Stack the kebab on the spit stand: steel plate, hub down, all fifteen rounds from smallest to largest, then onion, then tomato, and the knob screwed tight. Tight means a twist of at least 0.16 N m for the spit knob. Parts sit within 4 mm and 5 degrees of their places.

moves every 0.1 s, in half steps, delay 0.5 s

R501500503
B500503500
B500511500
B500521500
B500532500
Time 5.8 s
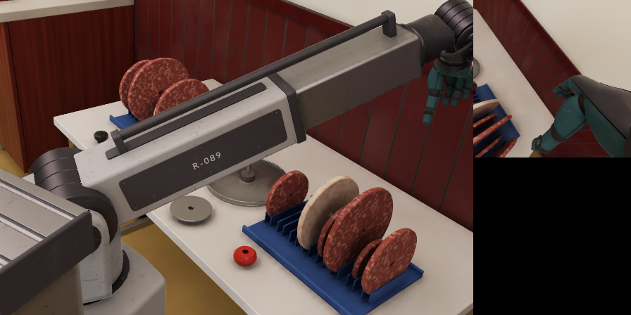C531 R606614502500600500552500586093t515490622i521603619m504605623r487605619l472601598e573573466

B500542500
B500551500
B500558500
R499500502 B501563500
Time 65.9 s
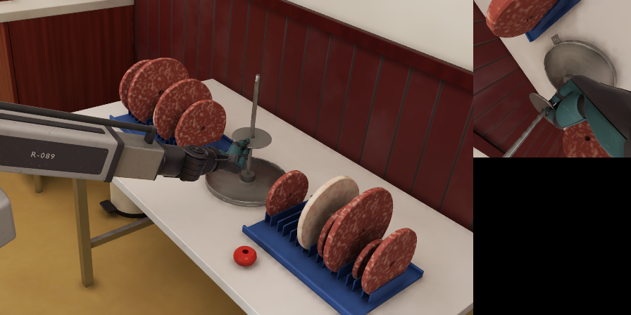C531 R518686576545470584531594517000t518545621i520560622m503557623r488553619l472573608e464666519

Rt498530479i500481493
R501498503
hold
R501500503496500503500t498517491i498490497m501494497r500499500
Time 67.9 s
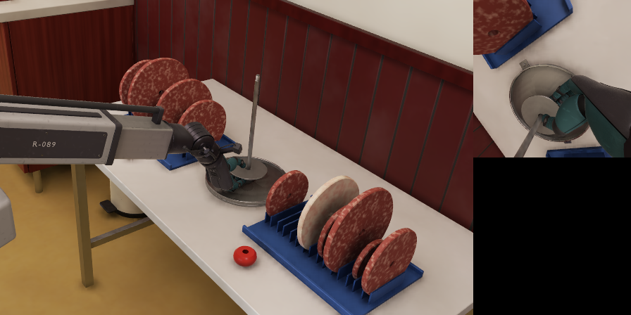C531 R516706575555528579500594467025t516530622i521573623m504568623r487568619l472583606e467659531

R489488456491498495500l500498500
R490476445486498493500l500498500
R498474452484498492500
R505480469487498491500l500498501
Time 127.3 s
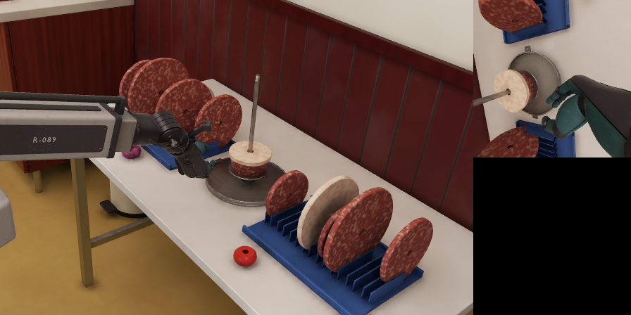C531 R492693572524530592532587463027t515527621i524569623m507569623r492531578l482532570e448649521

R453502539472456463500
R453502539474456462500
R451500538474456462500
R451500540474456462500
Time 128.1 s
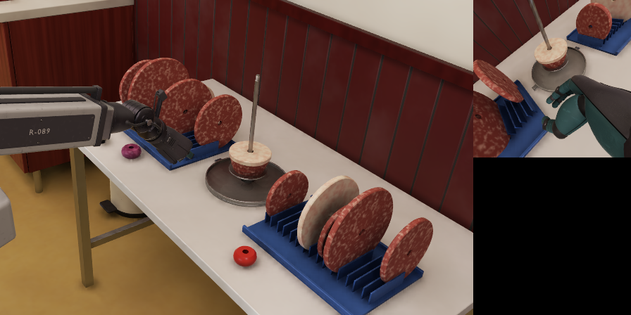C531 R471695587492561578590539479027t515527621i524569623m507569623r492532578l481533570e433649533

R451502540472458461500
R450502542472458461500
R450504542472458461500
R451504543472458463500
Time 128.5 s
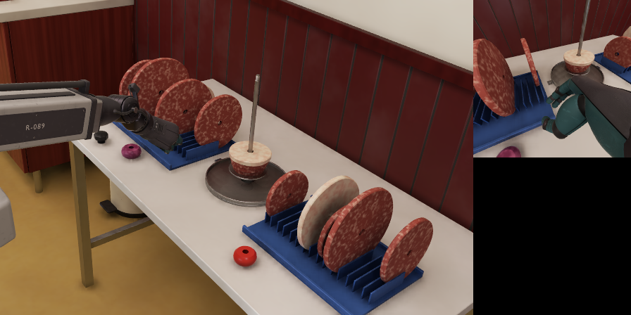C531 R460695594489578561599510505027t515527621i524569623m507569623r492532578l481533570e425649539

R451506543472458463500
R451506544472458461500
R451508547473460460500
R455510549473460460500
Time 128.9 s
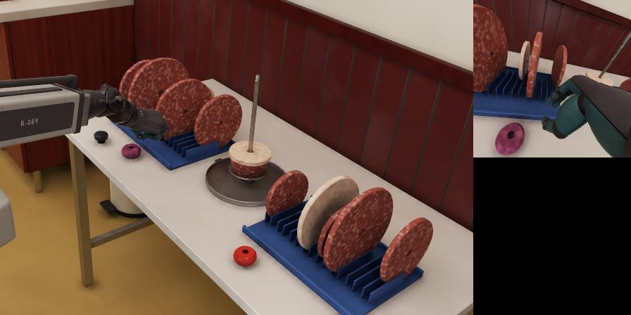C531 R450696601497590543594488532027t515527621i524569623m507569623r492532578l481533570e415649546

R458510548472462459500
R458510548472462459500
R458510553470462458500
R461510554470464458500
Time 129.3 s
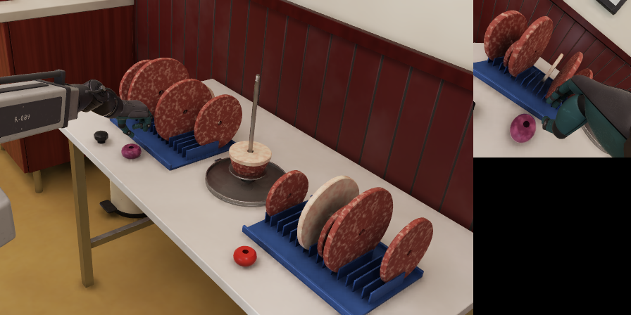C531 R439697610516596523570473566027t515527621i524569623m507569623r492532578l481533570e406650555

R467510557473464457500
R468510558473464457500
R473508558471466456500
R474508561472466454500
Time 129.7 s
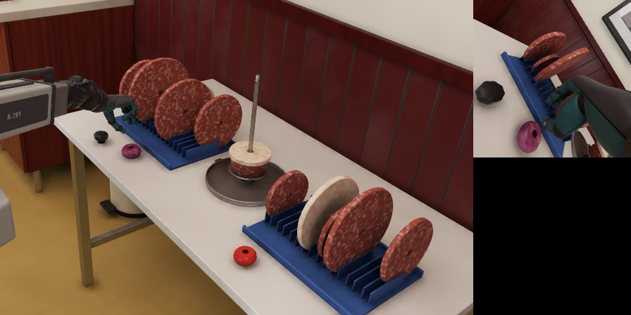C531 R430699620540591511539472587027t515527621i524569623m507569623r492532578l481533570e397653564

R478506561473468455500
R484506557474470458500
R489504548480476465500
R494502538484482474500
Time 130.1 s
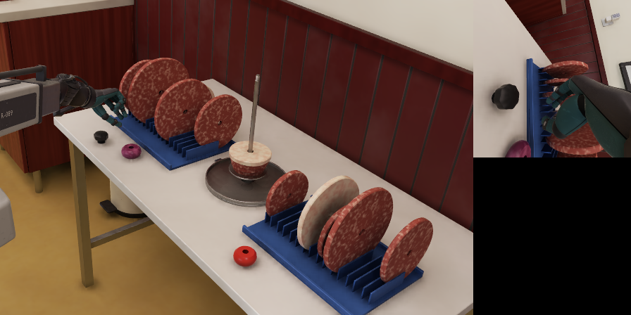C531 R424701630562578507511482598027t515527621i524569623m507569623r492532578l481533570e388657576

R498502526491488482500
R499500515495492488500
R501500507
R501500503498498499500
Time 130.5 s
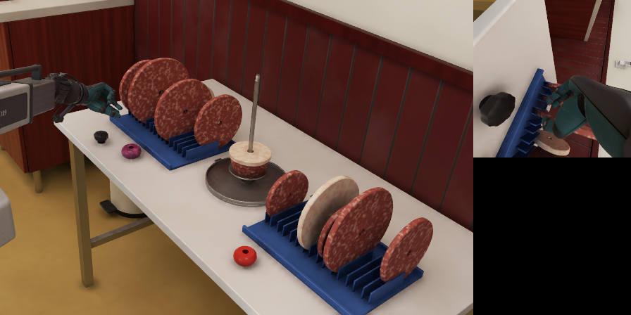C531 R418701644585552512483506598027t515527621i524569623m507569623r492532578l481533570e382662588

hold
hold
hold
hold
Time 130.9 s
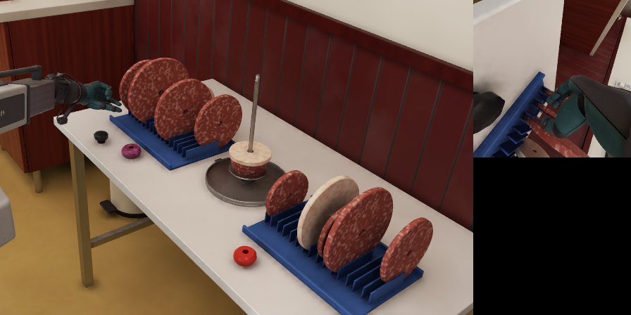C531 R417701650590540516475518595027t515527621i524569623m507569623r492532578l481533570e380665593

R503500499
R504500497
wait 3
R513500509
R527502518
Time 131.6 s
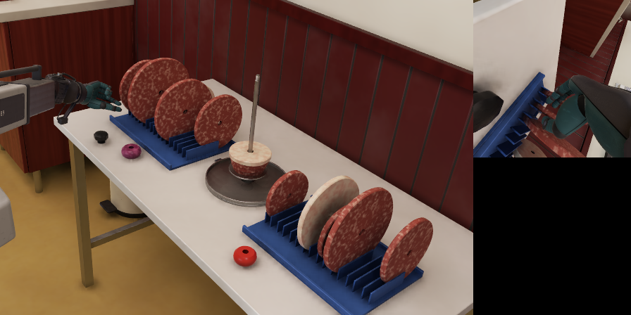C531 R417701651590539517474519595027t515527621i524569623m507569623r492532578l481533570e380665593

R530502520
R527500518
R525500517
R525500517
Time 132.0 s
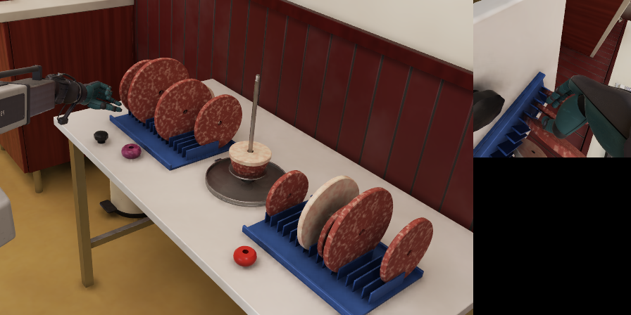C531 R418701651590539517474519595027t515527621i524569623m507569623r492532578l481533570e380665593

R525500517
R527500518
R527498518
R525498517
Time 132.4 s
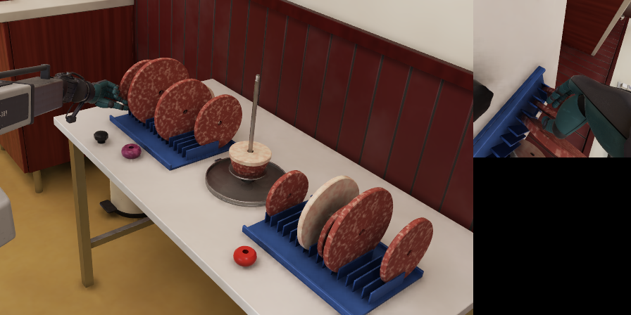C531 R423702655590539517474519595026t515527621i524569623m507569623r492532578l481533570e385665596

R524500519
R524500519
R525500517
R522500514
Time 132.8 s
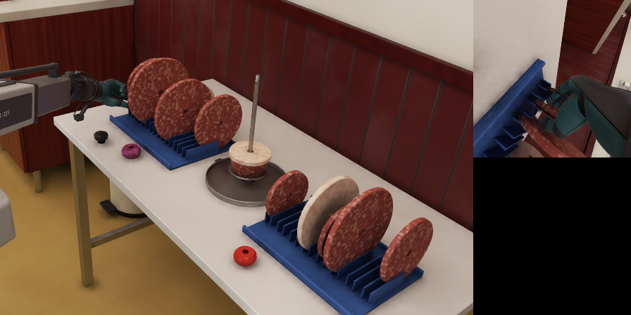C531 R428702658590539517474519595027t515527621i524569623m507569623r492532578l481533570e389666600

R513500509
hold
hold
hold
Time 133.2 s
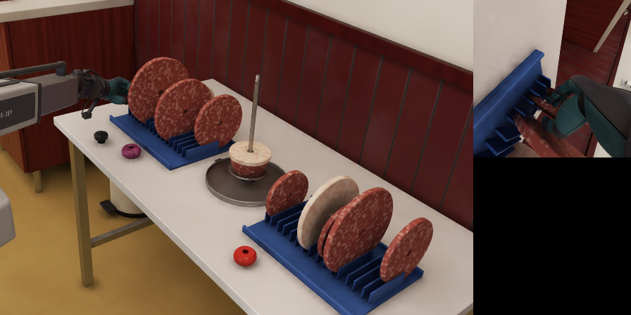C531 R433702662590539517474519595027t515527621i524569623m507569623r492532578l481533570e393666604

R503500499t500502500i500494499m500497500
Rt500504500i500493499m500496500
Rm500496500
Rt500503500i500501500m500496500
Rt500503500m500496500
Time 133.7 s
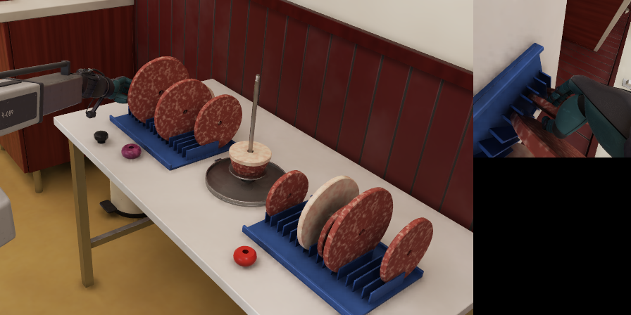C531 R435702664590539517474519595027t515527621i524569623m507569623r492532578l481533570e395666606

Rt500503500m500496500
Rt500503500m500501500
Rt500501500i500501500
Rt501509497i499495499m499494498r500499498l501499499
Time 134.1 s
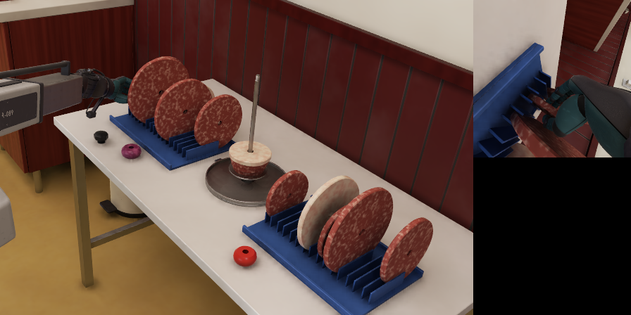C531 R435702664590539517474519595019t515530621i524564623m507565623r492532578l481533570e396666606

Rt502519492i499490498m499487496r500499496l501499497
Rt504527487i498485496m499483493l502499496
Rr500499496l502499496
Rr500499496l502500496
Rr500499496l501499496
Rt503525488r500499496l501499496
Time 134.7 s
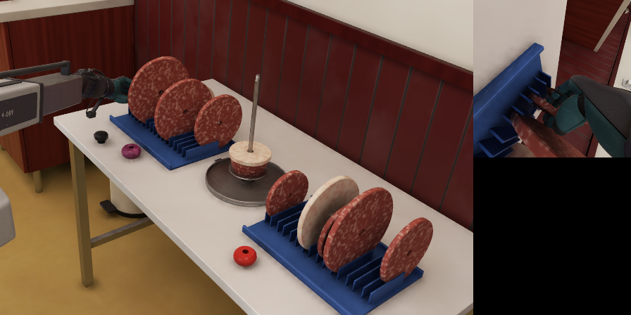C531 R435702664590539517474519595017t515533622i524566623m507564623r492532578l481533570e396666606

Rm499484493r500499496l501499496
Rr500499496
R499492497500500500500r500499496l500500498
R496482494502496501500r500499496l500500498
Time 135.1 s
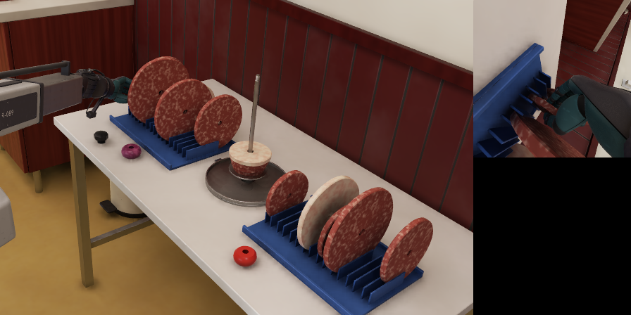C531 R435702664590539517474518595012t515536621i523563622m506562623r492530574l483531565e396666606

R492468489504492502500
R488456485504488504500r500500496l500501499
R484446483507486504500
R481434484507486504500
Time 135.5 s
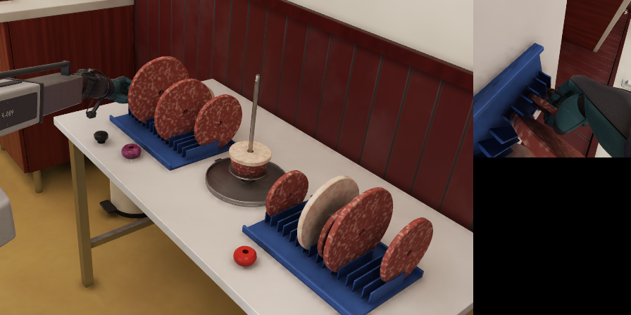C531 R435702664590539518473518595012t515536621i523563622m507562623r492529569l484530560e396666606

R481420488505488498500
R483404494504490493500t503522489i498487496m498484492r500501498
R483396498499494488500
R485390499497496485500
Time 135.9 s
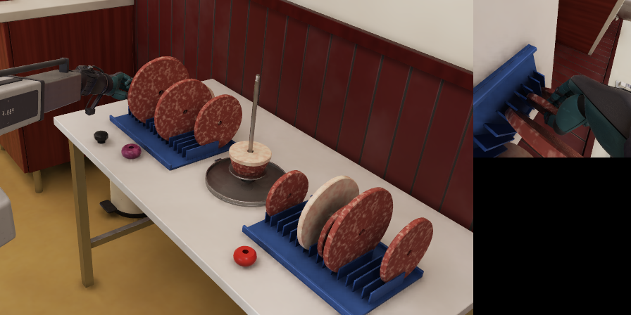C531 R433697663589540522469517594011t515536621i523563622m507562623r492528566l483530558e396661601

R489390499495498484500
R494392495492500480500t503521490
R505394487488502478500
R517396475487504478500
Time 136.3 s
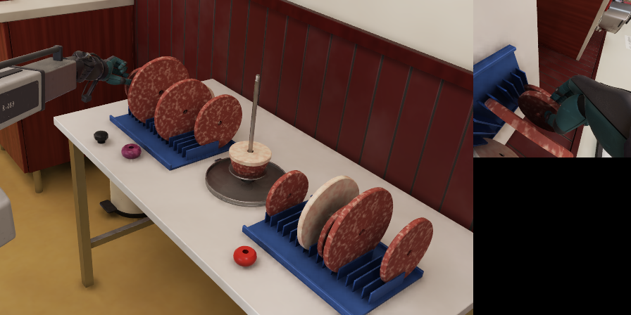C531 R429680660586539533459513590009t515538620i523563622m507561623r492528565l483531557e395648595

R535410462483502476500
R552426450478502473500
R568444440475502474500
R577460436475504474500t502521490
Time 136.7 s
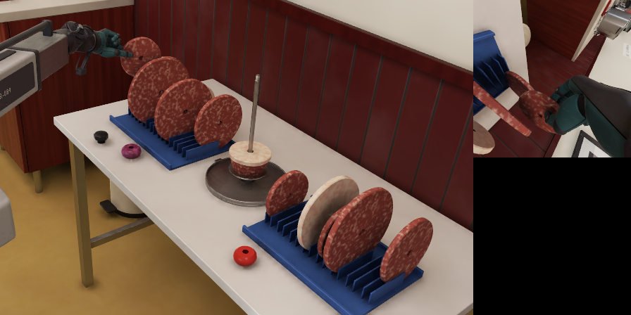C531 R426657660589530534459521589009t515538620i523563622m505561623r492529564l483531557e391630594

R583472430472506475500
R584482428471506478500
R583490425470506480500
R584492424470508480500
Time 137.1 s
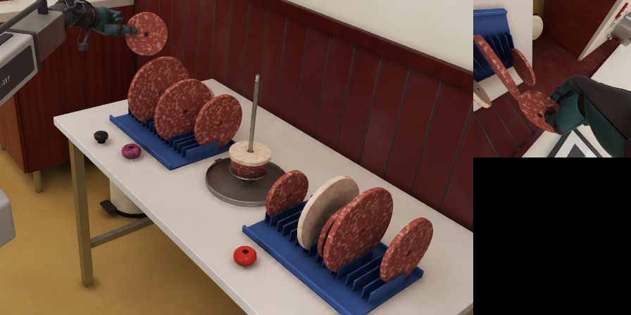C531 R433637652594518529466539585009t515538620i523563622m505560623r492529564l483531557e392615590

R581494424470510480500t501520491
R583494425467510481500
R582496427469508482500
R584496424469508482500
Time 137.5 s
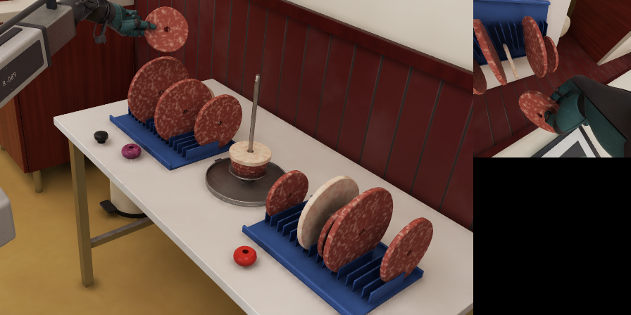C531 R449630638597507525476560576009t515538620i523563622m505560623r492529564l483531557e402609582

R584498424469508482500
R583498425468508484500
R583500425468508484500
R584500424468508484500
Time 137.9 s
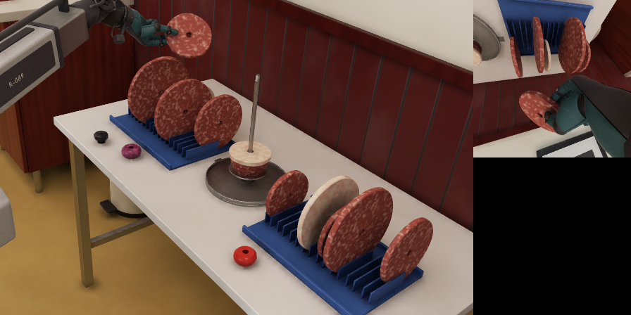C531 R466628622598498519490578561009t515538620i523563622m505560622r492529564l483531557e412608574

R581502424468508484500
R581504424470508485500
R574506430471508487500
R564506440474508489500
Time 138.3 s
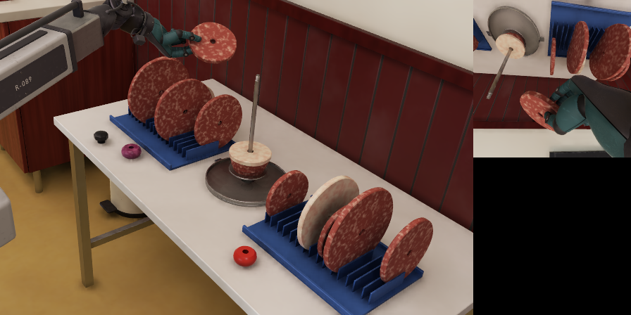C531 R483627606598490516503591542009t515537620i523562622m505560622r492529564l483531557e423608567

R547506456481506493500
R531506473488504496500
R518502487495502497500
R510502494496500498500
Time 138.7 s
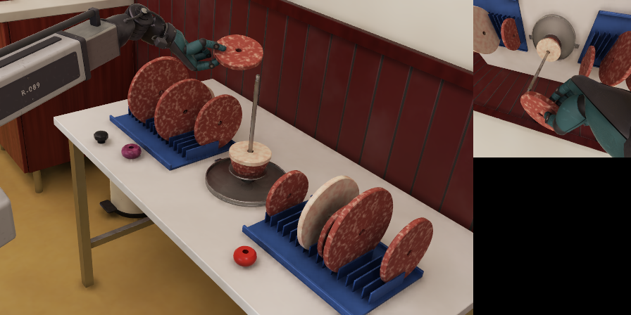C531 R500627590597482515515597520009t515537620i523562622m505560622r492529564l483531557e434611559

hold
R503500499
R502498501501502498500
hold
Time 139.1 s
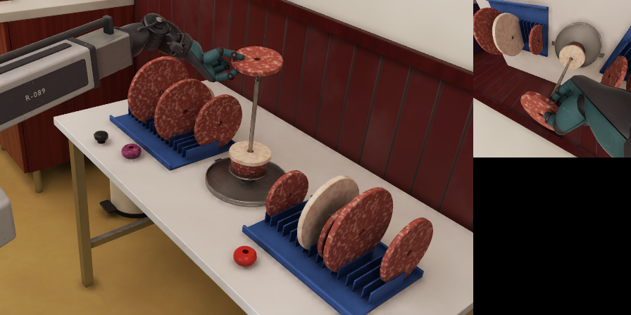C531 R510628580597479514521598505009t515537620i523562622m505560622r492529564l483531557e441613555

hold
hold
R502502501497500501500
R500506504495500502500
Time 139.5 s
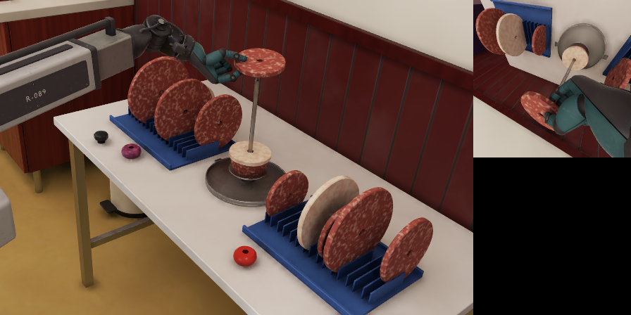C531 R512629579597478514521598503009t515537620i523562622m505560622r492529564l483531557e442614555

R501508507494500504500t500521490
R500508509492500503500
R501508507491500504500
R501508507491502504500
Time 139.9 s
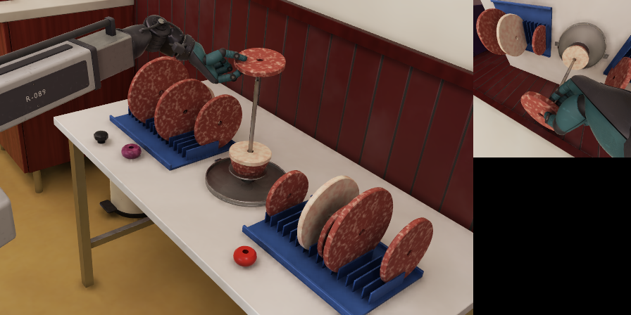C531 R512628579597478513522598503009t515537620i523562622m505560622r492529564l483531557e442614555

R500508509492502503500
R500508509494500504500
R501508507494500504500
R500508504
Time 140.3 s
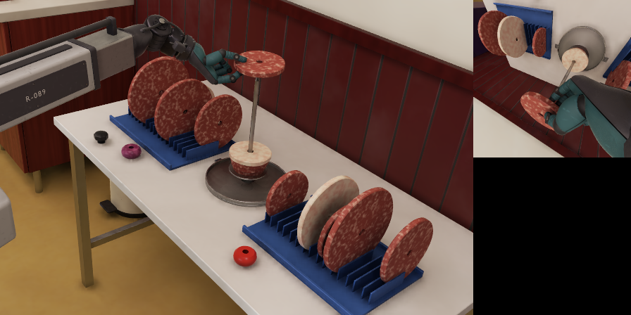C531 R511630581597480514520598499009t514537620i523562622m505560622r492529564l483531557e442614557

R501510503497500501500
R502510501
R502512501
R502512501
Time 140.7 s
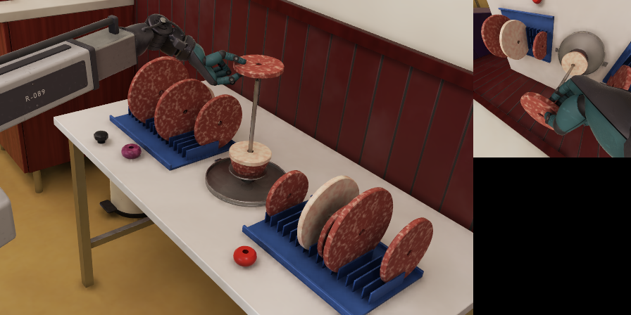C531 R511632582598484515517598493009t514537620i523562622m505560622r492529564l483531557e443614560

R502512501
R502510501
R500510500
R500512500
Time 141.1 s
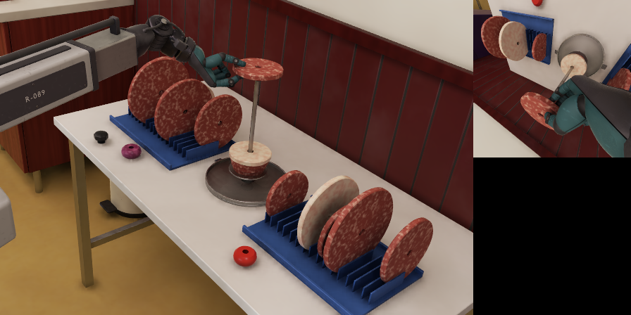C531 R511634583598485515516598490009t514537620i523562622m505560622r492529564l483531557e443615561

R502512501
R502512501
R502508501
R500504500
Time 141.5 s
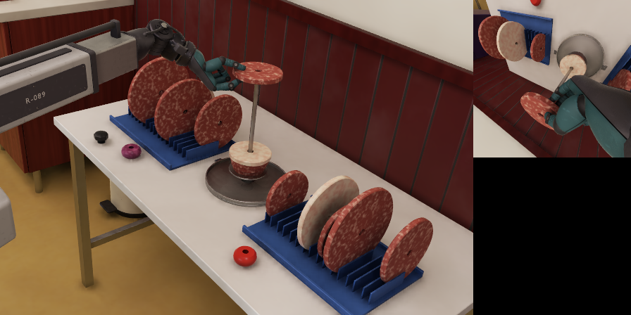C531 R511637583598485515516598491009t514537620i523562622m505560622r492529564l483531557e443618561

hold
hold
hold
R503518499
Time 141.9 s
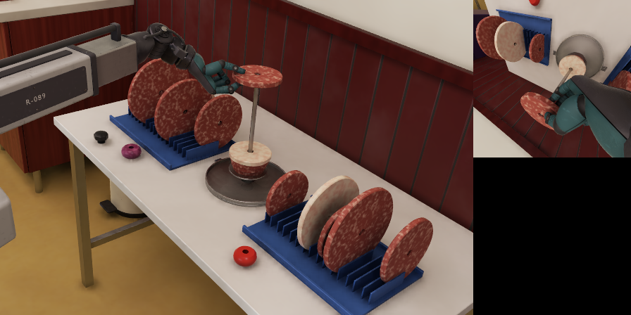C531 R511639583598485515516598490009t514537620i523562622m505560622r492529564l483531557e443620561

R503542499
R502566501
R500582500
R500590500
R500592500
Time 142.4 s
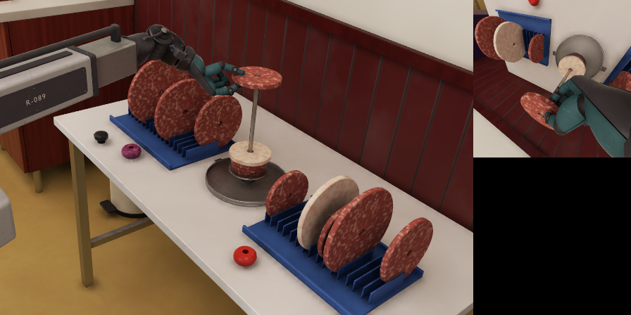C531 R511640583598486515516598491009t514537620i523562622m505560622r492529564l483531557e443620561

R502590501499502506500
R502586501498502513500
R502574501497502519500
R500562500498502521500
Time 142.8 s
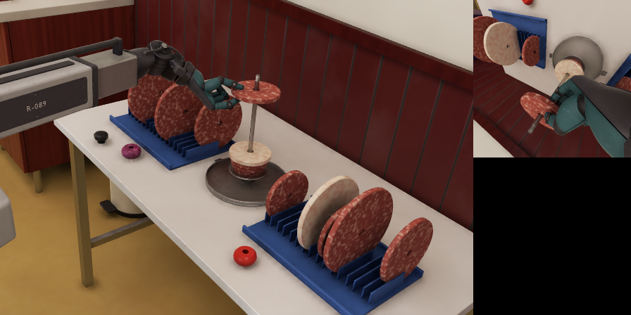C531 R511652583598485515516598491009t514537620i523562622m505560622r492529564l483531557e443631561

R500546500499502515500
R502532501498500508500
R502516501
hold
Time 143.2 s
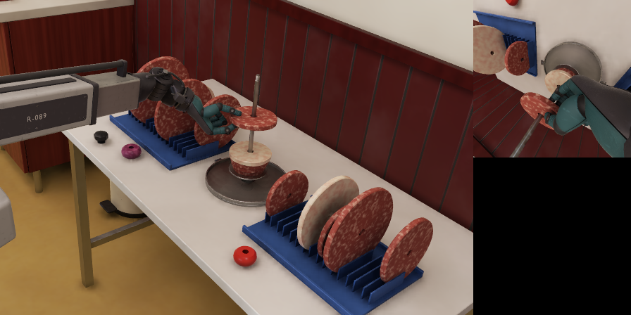C531 R511671583598489514513599490009t514537620i523562622m505560622r492529564l483531557e444645562

hold
hold
R496506500500502509500t501511496i499494498m500492497r500500499
R489512499498502517500t500501500i500501500m500501500r500501500l500501500
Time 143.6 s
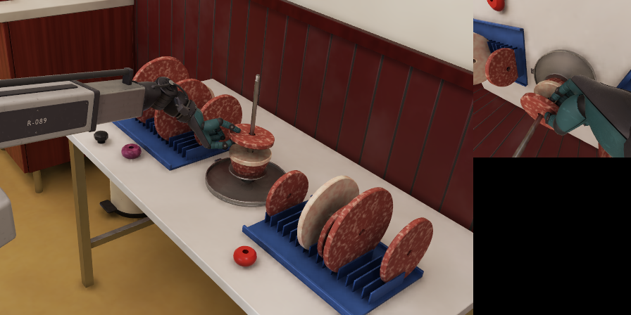C531 R511682583599499513503599489009t514537620i523562622m505560622r492529564l483531557e447650563

R485512499496504525500t500499500r499500500l499500500
R483508498497504528500i500501500r499500500l500499500
R480504499499502520500t500499499i500501500m500500499r500499500l500499500
R479506498499500511500t500499500m500501500l501500500
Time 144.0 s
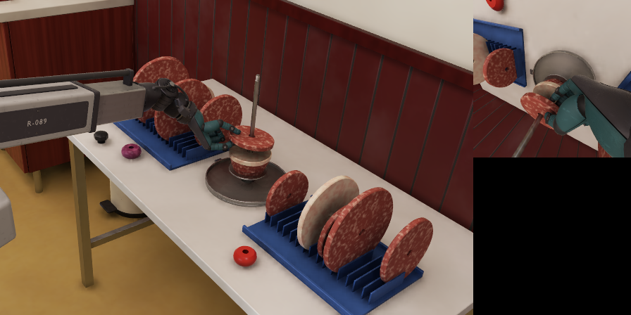C531 R511683583599500514501599488009t514537620i523562622m505560622r492529564l483531557e447650563

R480510499t500495500i500504500m500505500l501500501
R483512498t501493501i500507500m500506500r500501505l500501505
R480508499t501493501i501509501m501505500r499501506l500500505
R477502497m501503500l500501509
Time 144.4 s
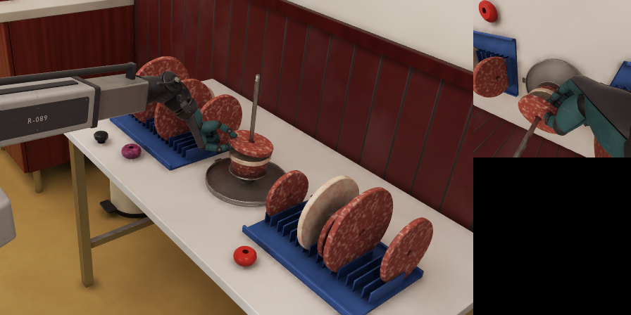C531 R508686582598518511484598486013t514535621i523564622m505562623r492529564l482531557e449646564

R469500491501504503500i501501500m501501500r499500506l500500505
R469496482505508507500i500498500m501500500r500500505l500500506
R492484462516516522500i500496500r500501504l500500505
R524474445528526534500i500497500m500499500r500501503
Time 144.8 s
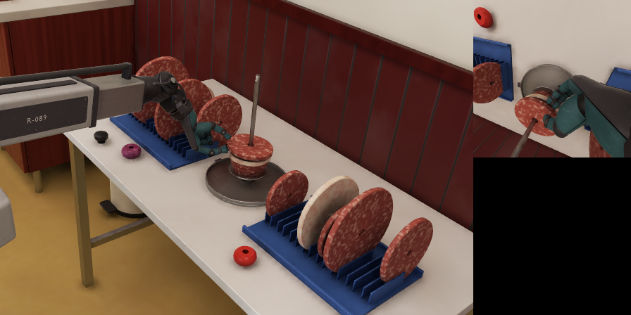C531 R504688582597520511481597486024t514530621i523570622m505568623r492529567l482531559e446646564

R549472435534532540500i500497500
R560474434534534540500t501500500r500501502l500501502
R569476434536536539500
R573480436536536539500
